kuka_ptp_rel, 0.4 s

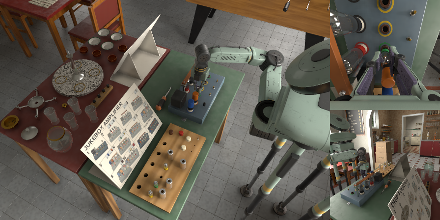R joints 83 100 -75 115 106 -99 -56, 613 -175 95, 0 0 -100, -100 0 0, 18. Torso joints 621. Base. Camera 303 780 1189, 29 -53 -79, -89 -46 -2

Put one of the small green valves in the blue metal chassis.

PTP_REL {A1 0.08, A2 -0.82, A3 -0.84, A4 0.75, A5 -1.02, A6 0.55, A7 0.34}
GRIP(8.1)
